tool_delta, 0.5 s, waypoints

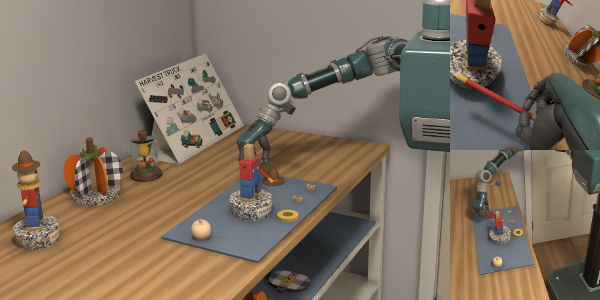R 50 743 1828, 6 98 -17, -94 0 -35, 0, tips 18 37 106, 19 54 108, 6 45 62, -10 43 56, -22 42 50. Base. Camera 816, -2 35 94, 100 5 0

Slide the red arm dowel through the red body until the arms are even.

R514475469493500543500t503518489i504483488m500500501r500500500l501499500 B500500500
